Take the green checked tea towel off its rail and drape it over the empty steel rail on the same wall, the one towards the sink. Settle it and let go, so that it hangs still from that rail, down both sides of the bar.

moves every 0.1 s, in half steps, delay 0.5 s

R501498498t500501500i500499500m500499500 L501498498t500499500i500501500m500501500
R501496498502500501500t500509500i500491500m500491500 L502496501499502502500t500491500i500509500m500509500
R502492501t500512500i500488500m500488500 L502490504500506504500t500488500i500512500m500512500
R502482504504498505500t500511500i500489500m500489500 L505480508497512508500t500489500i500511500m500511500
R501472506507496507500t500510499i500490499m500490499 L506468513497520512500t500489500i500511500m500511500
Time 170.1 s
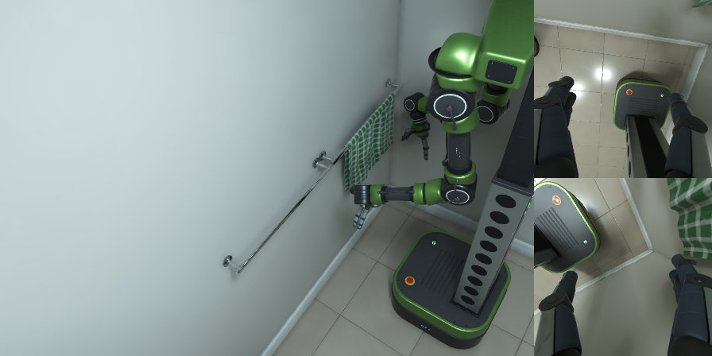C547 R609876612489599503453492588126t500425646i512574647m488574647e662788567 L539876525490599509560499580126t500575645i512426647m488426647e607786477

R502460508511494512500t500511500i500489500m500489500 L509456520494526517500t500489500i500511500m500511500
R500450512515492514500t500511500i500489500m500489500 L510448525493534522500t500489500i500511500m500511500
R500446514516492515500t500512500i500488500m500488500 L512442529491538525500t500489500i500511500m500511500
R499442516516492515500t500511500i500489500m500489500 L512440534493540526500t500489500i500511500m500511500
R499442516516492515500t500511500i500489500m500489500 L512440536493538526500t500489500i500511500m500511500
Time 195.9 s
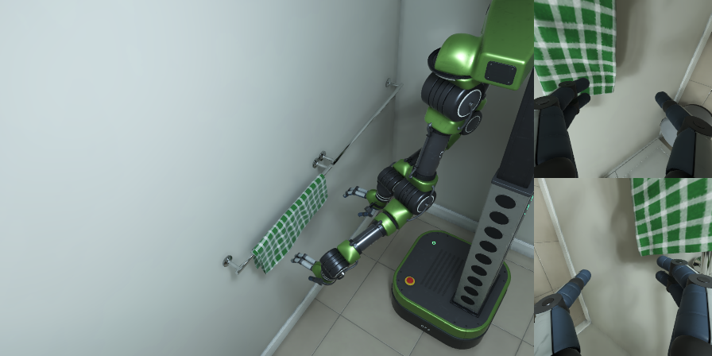C547 R527856522428559535457421544092t500445646i512554646m488554647e631781551 L471856452435555552543583465092t500555645i512446647m488446647e571785471

done
